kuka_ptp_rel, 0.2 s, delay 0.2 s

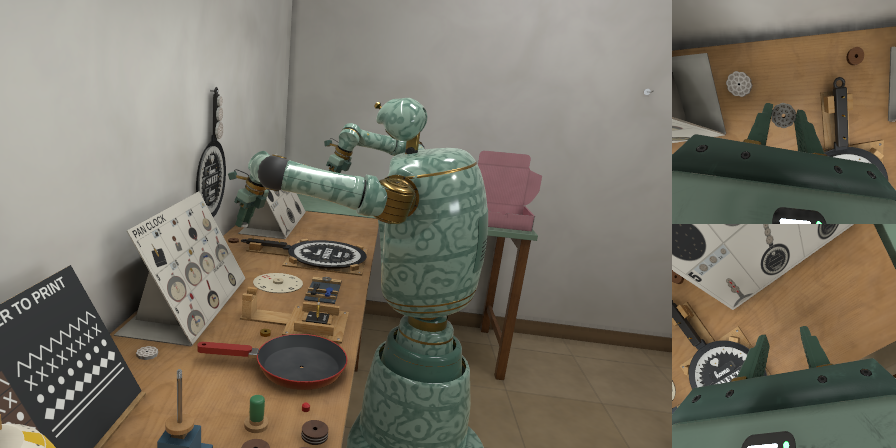R joints 120 72 -91 119 -128 107 19, 504 -346 216, 34 -3 -94, -10 -99 0, 44. L joints 115 26 -103 89 -121 85 34, 625 111 143, 33 -3 -94, -10 -99 0, 32. Torso joints 224. Base. Camera -217 1545 631, 33 -90 -28, -93 -36 8

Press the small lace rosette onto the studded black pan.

L: PTP_REL {A1 -2.93, A2 -8.32, A3 0.03, A4 -9.45, A5 -0.32, A6 -0.79, A7 0.51}
L: GRIP(27.2)
